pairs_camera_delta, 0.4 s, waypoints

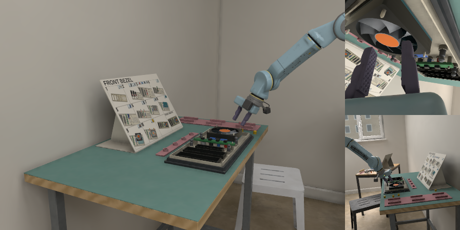R 290 30 1168, -44 86 25, 56 48 -67, 35. Base. Camera 352, 0 -98 -21

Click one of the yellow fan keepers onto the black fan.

position x=-3 y=-17 z=+110 rotation rx=-15.7 ry=+17.8 rz=-14.9 grip=-5
